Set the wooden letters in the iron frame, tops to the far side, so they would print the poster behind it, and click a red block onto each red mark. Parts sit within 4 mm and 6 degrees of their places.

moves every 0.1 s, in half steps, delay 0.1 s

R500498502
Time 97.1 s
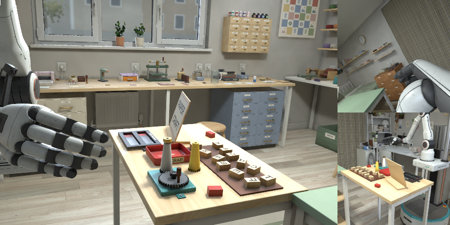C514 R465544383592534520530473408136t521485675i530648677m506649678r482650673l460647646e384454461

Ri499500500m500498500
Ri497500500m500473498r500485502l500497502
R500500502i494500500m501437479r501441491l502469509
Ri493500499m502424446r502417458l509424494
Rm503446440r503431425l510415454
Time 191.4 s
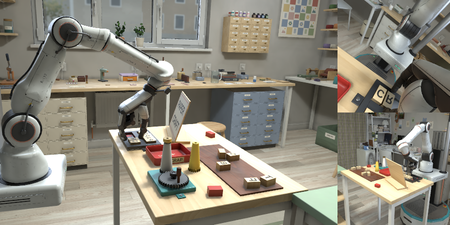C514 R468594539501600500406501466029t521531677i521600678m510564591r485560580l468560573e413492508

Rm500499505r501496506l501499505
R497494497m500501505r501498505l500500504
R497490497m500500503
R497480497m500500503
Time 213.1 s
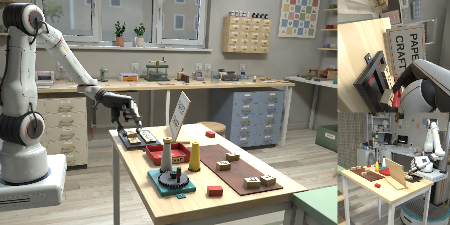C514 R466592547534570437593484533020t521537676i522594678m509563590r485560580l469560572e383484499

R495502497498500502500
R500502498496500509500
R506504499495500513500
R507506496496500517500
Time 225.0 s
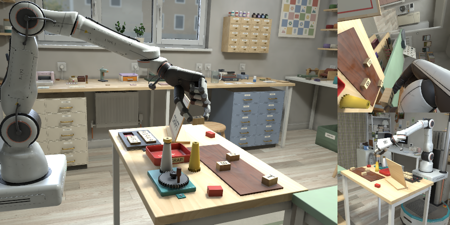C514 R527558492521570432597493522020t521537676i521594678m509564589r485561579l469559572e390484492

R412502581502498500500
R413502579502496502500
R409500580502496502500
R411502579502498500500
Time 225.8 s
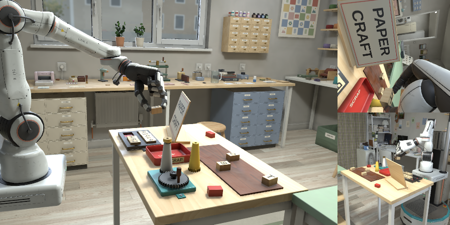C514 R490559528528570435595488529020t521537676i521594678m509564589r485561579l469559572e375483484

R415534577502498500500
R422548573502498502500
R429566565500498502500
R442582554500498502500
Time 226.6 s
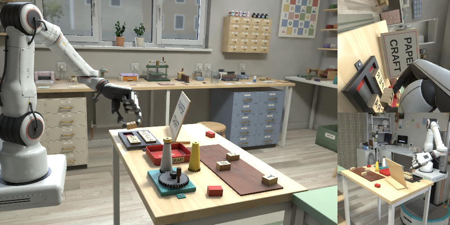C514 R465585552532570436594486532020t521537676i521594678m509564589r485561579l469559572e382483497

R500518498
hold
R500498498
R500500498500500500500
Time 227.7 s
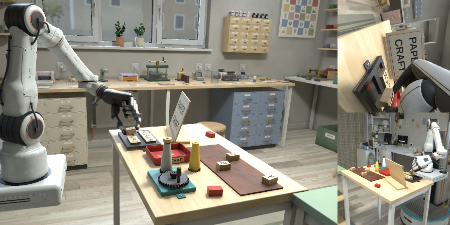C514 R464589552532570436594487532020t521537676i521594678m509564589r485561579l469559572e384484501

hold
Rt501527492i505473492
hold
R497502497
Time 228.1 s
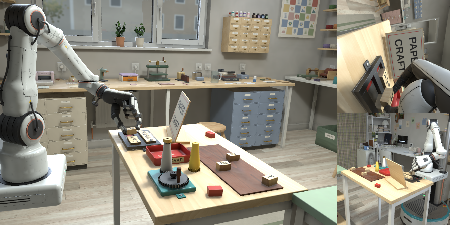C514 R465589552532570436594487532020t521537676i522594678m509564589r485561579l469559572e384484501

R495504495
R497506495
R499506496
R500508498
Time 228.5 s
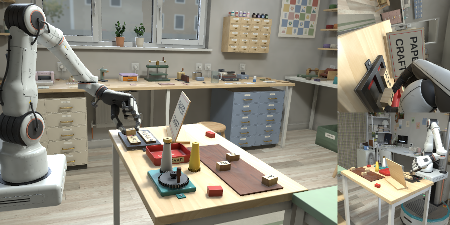C514 R464590551532570437594487532020t520538676i523594678m509564589r485561579l469559572e384484501

R500508498
R500508498
R502508498
R500508498t504527492
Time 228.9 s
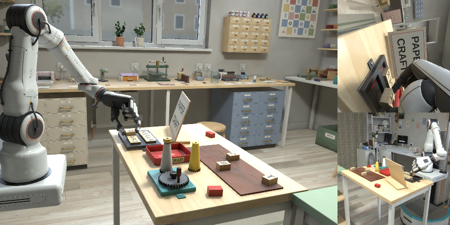C514 R464592552532570436594487532020t520538676i523594678m509564589r485561579l469559572e384484502

R497506497
R495502497498500500500
R500502498495500507500
R504504499495500515500
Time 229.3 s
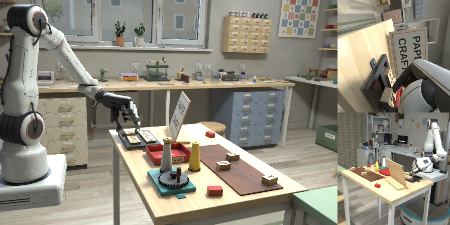C514 R464594551531570436594487532020t521538676i523595678m509564589r485561579l469559572e385484503

R506504499494500518500
R506504499495500515500
R505504497498500511500
R503502495
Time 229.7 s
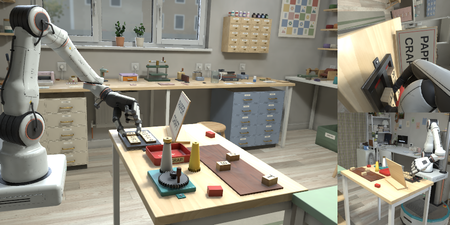C514 R465595551523570433595500532020t521538676i523595678m509564589r485561579l469559572e386485505

hold
hold
Rt504525493i503473492
R500500498t502512497i501487497
Rt499500500i501500500
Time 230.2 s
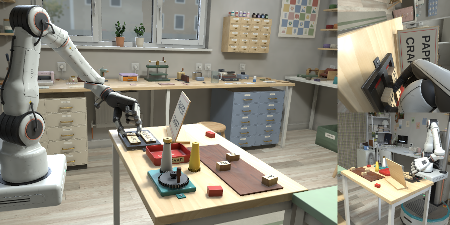C514 R465595551523571433595500532020t521538676i522595678m509564589r485561579l469559572e386485504

R500500498t499499500i500501500
Rt499499500i500502500
Rt500499500i500502500
R500498498t500497500i500503500
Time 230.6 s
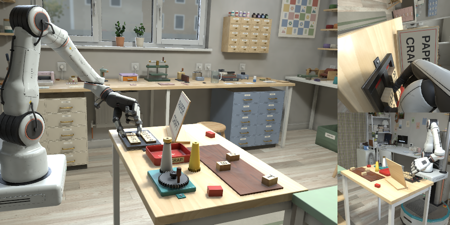C514 R465595551523571433595500532023t521536676i522597679m509564589r485561579l469559572e386485504

Rt500496500i501504500
R500498498t500498500
Ri500501500m500499505r501497503l500498503
Ri499501500
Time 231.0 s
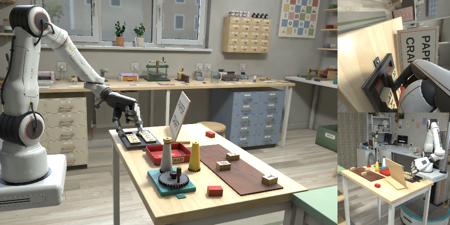C514 R465595551523571433595500532028t521533676i523601678m509564589r485561579l469559572e386485504

Rr501499502
R497498497r500501502l500500502
R495498497m500500501r499501502l501500501
R495496497m500499504r499499503l501500502
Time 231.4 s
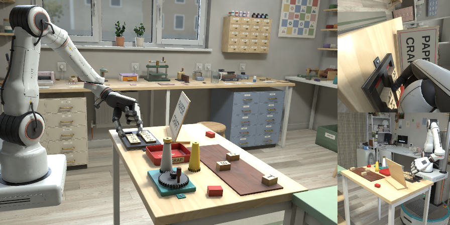C514 R465595551523571433595500532028t521533676i522601678m509563593r487559583l468557575e386484504

R497492497m500499507r499500504l502498504
R500478498t501499500m500500508r500501505l501498504
R503462497t501497500i500502499m500500507r500501505l501498504
R510432492t500495500i499504499m500500503r500500503l500500502
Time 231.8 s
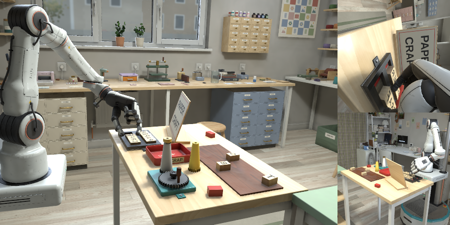C514 R464593551523571433595500532027t521533676i522601678m509562600r486559588l470556579e385484503

R520410481t500496500i499503500m500500503r500499502l501500503
R543402464502498502500r500499502
R564418449502496502500l501500502
R582438436502496500500r500499502l500500502
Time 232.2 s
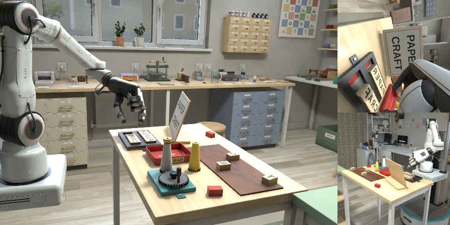C514 R469576547523572434594500533034t521528676i521605678m509562605r486559591l470555583e381483492

R591458428502496500500
R597476423502494500500
R599488422504494499500r500499501
R599496422504494499500
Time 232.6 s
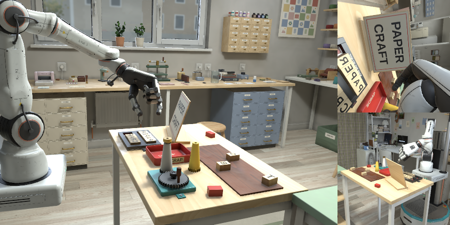C514 R488566532524573436593501536034t521528676i521605678m509562605r486558593l470555585e377483486

R599498422504494499500
R599500420503492497500
R601498420503492497500
R599500420504492499500
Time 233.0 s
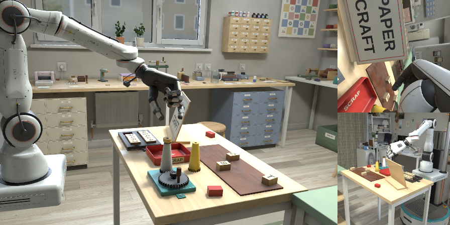C514 R509565516525575439592502540034t521528676i521605678m509562605r486557594l470555585e379483488

R598500425506494499500
R599500422505494497500
R601500420503494497500
R599500422504494499500
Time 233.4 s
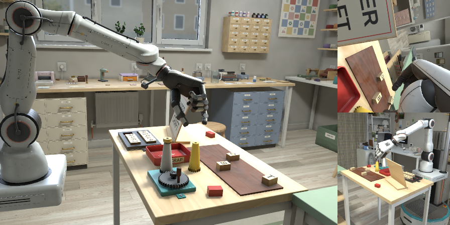C514 R531565499526578443590501543034t521528676i521605678m509562605r486557594l470555585e390483491

R597502423504494499500
R597502423503492497500
R599502422503492497500
R601508422504494499500
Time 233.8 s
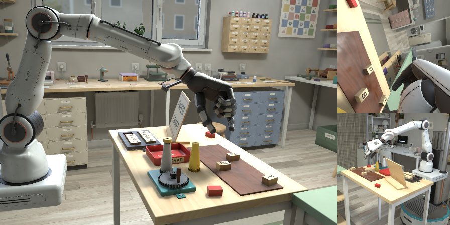C514 R552565482528579446588501547034t521528676i521605678m509562605r486557594l470555585e407487490

R599520422504494499500
R596536425503494497500
R587552431503494497500
R568574446
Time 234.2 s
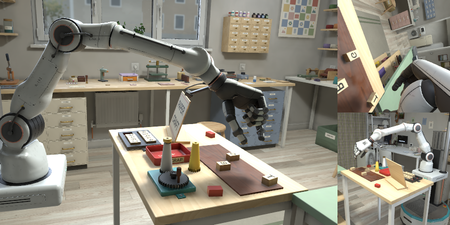C514 R573569466529581449586501551034t521528676i521605678m509562605r486557594l470555585e426497485

R545586465502496498500
R523576483
R509552496
R500526502
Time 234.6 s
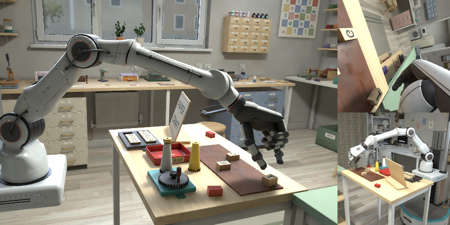C514 R584585457530582451585501553034t521528676i521605678m509562605r486557594l470555585e439507480

hold
hold
hold
hold
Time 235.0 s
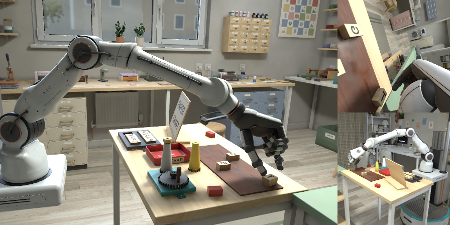C514 R584588457531582451585500553034t521528676i521605678m509562605r486557594l470555585e440507480

hold
R497498503
hold
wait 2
R498510502
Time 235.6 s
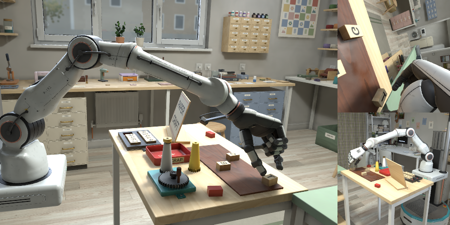C514 R584588457531582451585500553034t521528676i521605678m509562605r486557594l470555585e439507480

R499520504500502500500t500502500i500497500
R499526504t500503500i500496500
R498522502t501511499i501488498m500500497r500501497l500501497
R498516500t500500501i500498500m499500500r500501500l501500500
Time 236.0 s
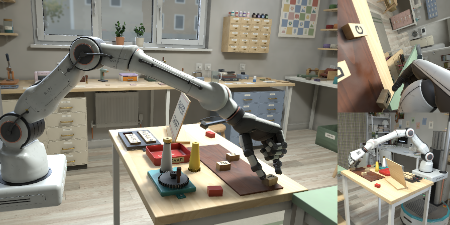C514 R584593458530582451585500552030t521530676i521602678m509562605r486557594l470555585e440508481

R498508500t500509499i501490499m500500498r500500498l501500499
R496504501t499497501i499504501m500500502r500500502l500500501
R496502501t500501500i499500500
Rt501503499i500496499r500500501
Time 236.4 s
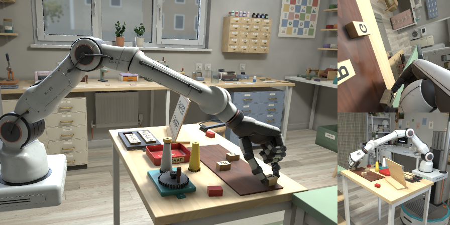C514 R584595458530582451585500552024t521534677i522598678m509561604r486557593l470555584e441508481

R500498500t501515497i502484497m500501497r500500497l501501497
Rt502524494i503476494m500499495r500500496
Rt502526493i503475493m500500495r500500496l501501496
Rt502526493i503475492m500500495r500500496l501501496
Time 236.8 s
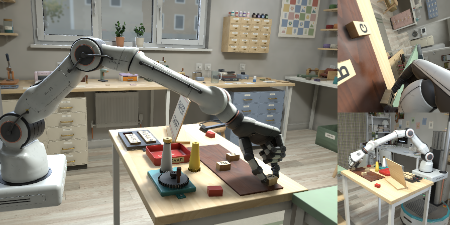C514 R584595458530582451585500552019t522537676i522595678m509561601r486557591l470556581e441509481

Rm500500495r500500496
Rm500500496r500501496l500501497
Rm500500496r500501496l500501497
R498496498m500500496r500501496l500501497
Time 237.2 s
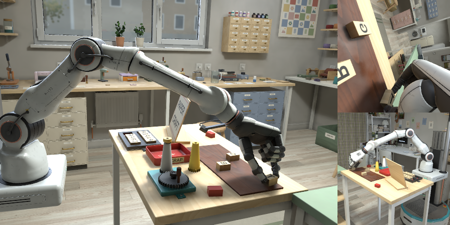C514 R584595458530582451585500552019t522537676i521594677m509561595r486558586l470558577e441509481

Rm500500496r499501496l500501497
hold
Rm500502498r499501497l500501498
hold
Rm500502498r500502498
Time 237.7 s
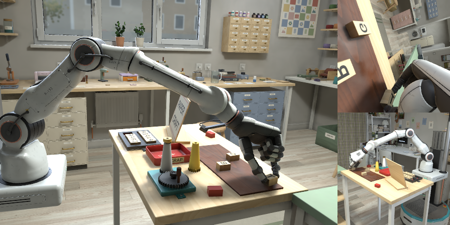C514 R584595458530582451585500552020t522537676i521594677m509563590r485559580l469560573e441508481

R498488500
R498470500
R495444503
R489418507
R474404520
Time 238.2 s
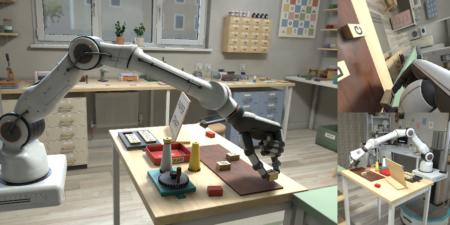C514 R584589458531582451585500552020t522537676i521594677m509564589r486560579l469560572e439507481

R451408538502502500500
R430424555502504500500
R414444566502506500500
R410468574500506500500
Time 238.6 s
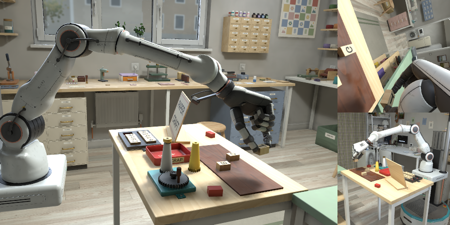C514 R575570466531582451586498551020t522537676i521594677m509564589r486560579l469560572e427497484

R406482576500506500500
R404492575502506500500
R403496577502504500500
R402500575502504500500
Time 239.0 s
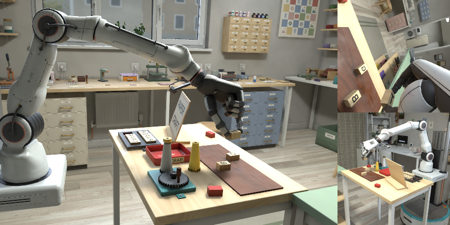C514 R555566482531581451588496548020t522537676i521594677m509564589r486560579l469560572e408488489

R403502577502506502500
R401502578502506502500
R403500577502506500500
R403502577502506500500
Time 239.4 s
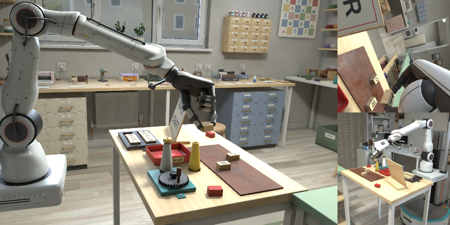C514 R535565499531581451589493545020t522537676i521594677m509564589r486560579l469560572e390484490

R404502577502506502500
R404502577502506502500
R403502577
R403502577502504502500
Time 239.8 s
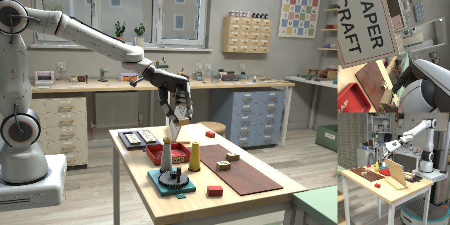C514 R515565516531581451590491542020t522537676i521594677m509564589r486560579l469560572e377483487

R403502577502506502500
R403504577502506500500
R404504577
R404508577500506502500
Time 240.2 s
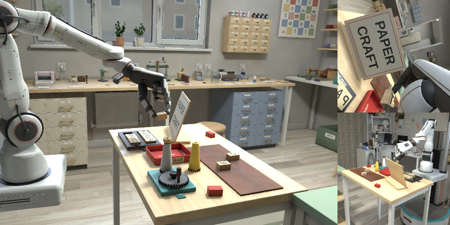C514 R494565532531581451591488539020t522537676i521594677m509564589r486560579l469560572e372483481

R406516576500506502500
R410530574500506502500
R411546569502504502500
R425564558500504502500
